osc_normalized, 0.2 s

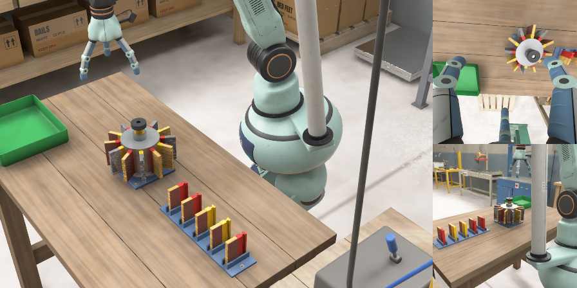R 447 38 311, 0 0 -100, 5 100 0, 142, tips 0 -81 147, 70 40 147, -70 40 147. Base. Camera 528 1509 1120, -20 -78 -60, -97 25 0

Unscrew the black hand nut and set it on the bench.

[-0.020, 0.032, -0.034, 0.000, 0.001, -0.382, -0.73, 0.000, 0.044, 0.000, -0.038, -0.023, 0.001, 0.038, -0.023, 0.001, 0.000, 0.000, 0.000]
